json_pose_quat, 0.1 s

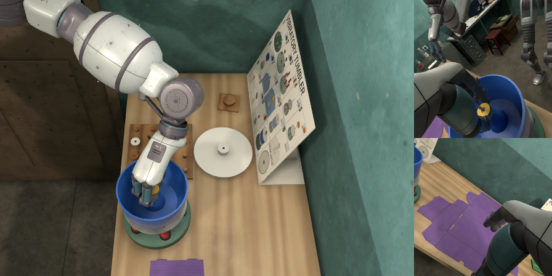R 563 -148 207, 0 -1 -100, 100 0 0, 119, tips 21 -14 152, 30 130 154, 6 130 154. L 698 212 178, 0 -5 -100, 50 86 -4, 21, tips 21 -36 153, 34 -79 155, 9 -76 154. Base. Camera 756 -258 1098, 7 55 -83, 100 -8 3
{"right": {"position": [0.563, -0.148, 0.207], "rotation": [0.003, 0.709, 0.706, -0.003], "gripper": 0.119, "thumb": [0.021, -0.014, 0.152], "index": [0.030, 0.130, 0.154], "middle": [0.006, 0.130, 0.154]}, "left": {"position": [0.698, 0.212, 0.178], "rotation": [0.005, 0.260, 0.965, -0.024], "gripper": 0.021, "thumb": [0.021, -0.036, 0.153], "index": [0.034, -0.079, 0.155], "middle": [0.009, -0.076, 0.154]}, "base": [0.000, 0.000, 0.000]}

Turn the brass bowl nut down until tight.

{"right": {"position": [0.563, -0.149, 0.207], "rotation": [0.002, 0.709, 0.706, -0.003], "middle": [0.006, 0.130, 0.155]}, "left": {"position": [0.697, 0.211, 0.177], "rotation": [-0.007, 0.486, 0.874, -0.013], "gripper": 0.006, "thumb": [0.023, -0.052, 0.149], "index": [0.033, -0.070, 0.153], "middle": [0.008, -0.071, 0.152]}}
